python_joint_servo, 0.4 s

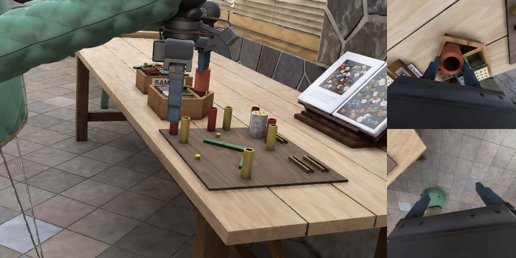R joints 102 77 -80 108 -80 110 -147, 639 -539 1076, 0 0 -100, 0 -100 0, 110. L joints 115 71 -110 106 98 -91 13, 707 502 953, 0 0 -100, -35 -94 0, 52. Torso joints 525. Camera 662 -1408 1310, 2 95 -30, 100 1 9
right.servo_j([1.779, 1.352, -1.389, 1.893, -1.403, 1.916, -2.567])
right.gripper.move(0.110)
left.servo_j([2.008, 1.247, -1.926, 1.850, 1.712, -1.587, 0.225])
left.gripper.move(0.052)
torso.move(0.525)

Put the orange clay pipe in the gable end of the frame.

right.servo_j([1.778, 1.353, -1.390, 1.894, -1.403, 1.915, -2.568])
left.servo_j([2.011, 1.248, -1.954, 1.854, 1.705, -1.562, 0.225])
left.gripper.move(0.042)
